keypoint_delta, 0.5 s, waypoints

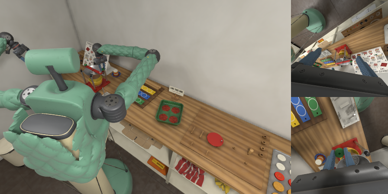R -418 832 1236, 1 100 -1, -75 0 -66, 27. L -974 676 1156, 42 90 5, -12 0 99, 110. Base. Camera 1098, -1 70 71, 100 1 0

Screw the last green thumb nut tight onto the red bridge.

R458503521477501486519501520 L500500500 B500500500
